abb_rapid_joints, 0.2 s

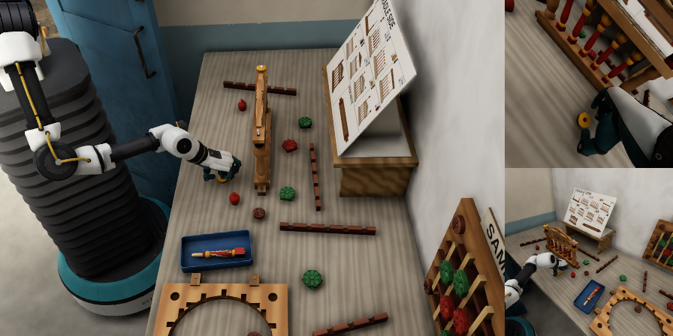R joints -16 35 97 17 -46 28, 371 -441 16, 0 0 -100, 96 -27 0, 27, tips 16 17 107, 16 76 108, 6 43 74, -10 40 66, -21 39 60. Torso joints 448. Base. Camera 42 -1302 1024, 31 61 -73, 86 -51 -6
MoveAbsJ [-15.8,34.6,97.3,16.6,-46.2,28.0], vmax, fine, tool0;
g_MoveTo 27.5;
Set_thumb [16.0,17.4,106.7];
Set_index [16.4,76.5,107.7];
Set_middle [6.2,43.3,73.9];
Set_ring [-9.5,40.4,65.6];
Set_little [-21.4,39.2,59.5];
Set_torso [448.0];
Set_base [0.0,0.0,0.0];

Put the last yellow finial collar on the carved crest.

MoveAbsJ [-14.2,32.5,93.7,16.3,-44.3,25.7], vmax, fine, tool0;
g_MoveTo 27.8;
Set_thumb [16.1,17.0,106.6];
Set_index [16.4,76.4,107.6];
Set_middle [6.2,43.4,73.1];
Set_ring [-9.6,40.5,65.0];
Set_little [-21.3,39.2,59.6];
Set_base [0.0,-0.1,0.0];
